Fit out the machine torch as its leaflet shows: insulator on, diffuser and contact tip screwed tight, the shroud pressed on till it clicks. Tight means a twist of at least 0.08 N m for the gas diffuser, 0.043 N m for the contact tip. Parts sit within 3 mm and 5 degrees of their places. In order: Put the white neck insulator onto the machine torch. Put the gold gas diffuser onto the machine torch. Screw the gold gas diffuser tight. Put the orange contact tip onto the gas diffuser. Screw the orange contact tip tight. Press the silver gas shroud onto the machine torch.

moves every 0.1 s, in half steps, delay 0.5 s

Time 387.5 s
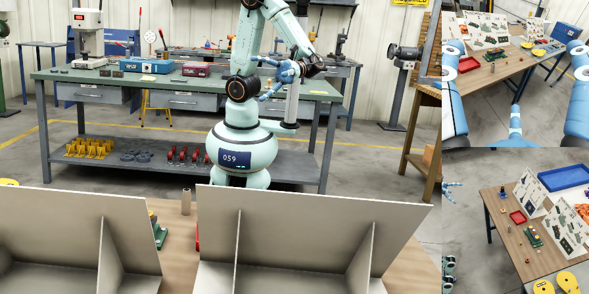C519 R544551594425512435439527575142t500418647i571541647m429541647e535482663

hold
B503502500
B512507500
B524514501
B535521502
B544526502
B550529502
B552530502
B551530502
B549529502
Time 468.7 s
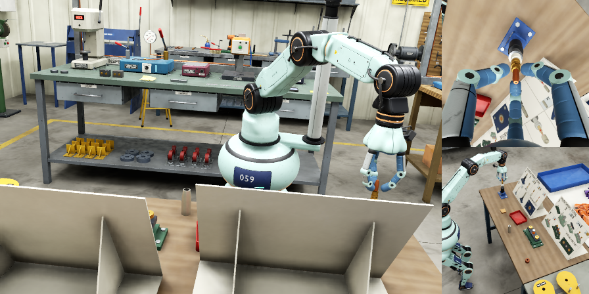C519 R601594473500600500510500400020t500482646i516509646m485509646e569521554

R500500500500390500500
R500500500500390500500
R500500500497390500500
R500500500497390500500
R500500500500390500500
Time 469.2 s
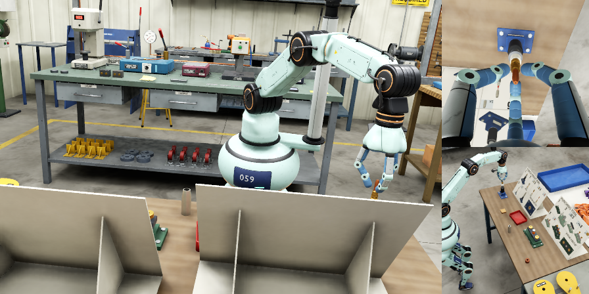C519 R601594473500600500591500459020t500482646i516509646m485509646e569521554

R500502500500390500500
R500500500500392500500
R500498500499390501500
R500500500499396501500
R500500500500434500500
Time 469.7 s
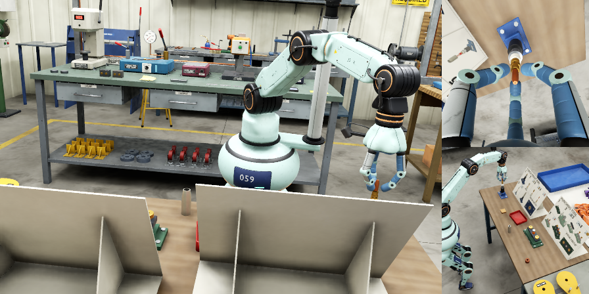C519 R601594473500600499581500558020t500482646i516509646m485509646e569521554

hold
hold
hold
Rt500504500i496498500m503498500
hold
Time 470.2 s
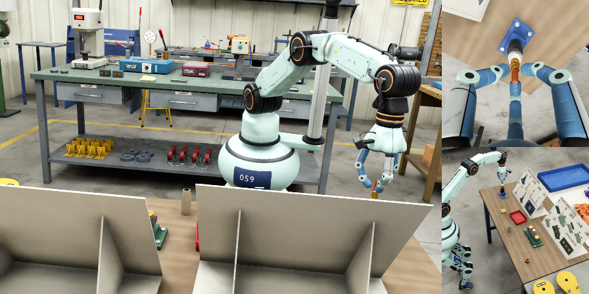C519 R601594473500600500492500600020t500482646i516509646m485509646e569521554

Rt500504500m503498500
Rt500504500i496498500m504498500
Rt500504500i496498500m504498500
Rt500504500i496498500m504498500
Rt500499500i496498500m504498500
Rt500502499i498499499m502499499
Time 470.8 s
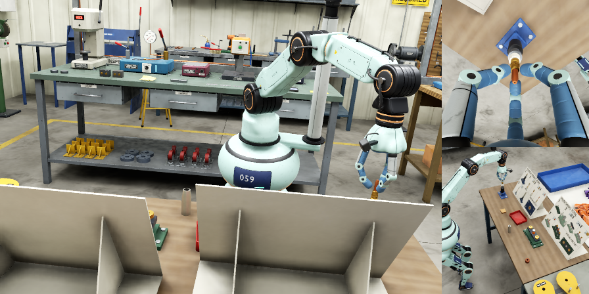C519 R601594473500600500483500599015t500485646i514508646m486508646e569521554

Rt500505497i494497496m506496496
R500502500t500509496i491495494m509494494
R500502500500524500500t500510496i490494494m510494494
R500500500500568500500t500509496
R500500500500598500500
R500500500500608500500
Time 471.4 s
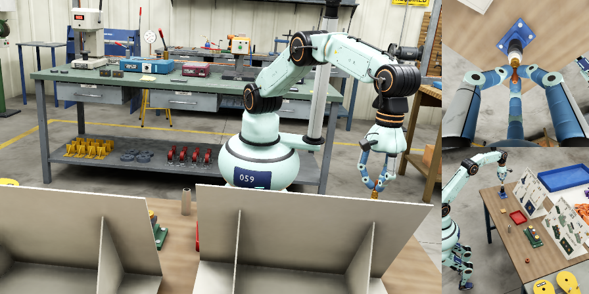C519 R601594473500600500483500599007t500487647i510505647m490506647e569521554

R500500500500610500500
R500500500500610500500
R500500500501610499500
R500500500501608499500
R500500500500610500500
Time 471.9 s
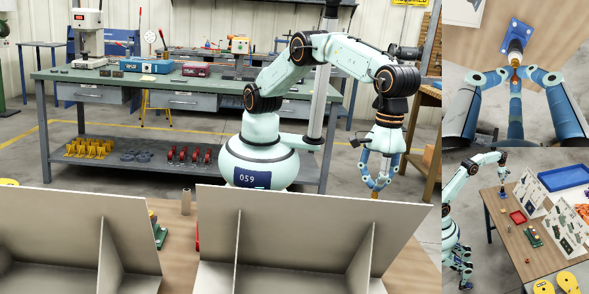C519 R601594473500600500527500596005t500489646i509505646m491506646e569521554

R500500500500610500500
R500500500501612499500
R500500500501608499500
R500500500500608500500
R500500500500610500500m509493494
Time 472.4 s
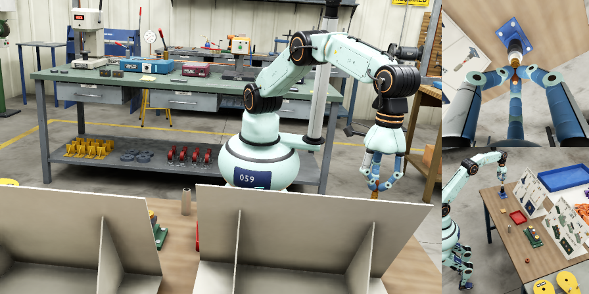C519 R601594473500600500597500525005t500489646i509505646m491506646e569521554

R500500500501610499500
R500500500501608499500
R500500500500608500500
R499500501500610500500
R499500501500608500500
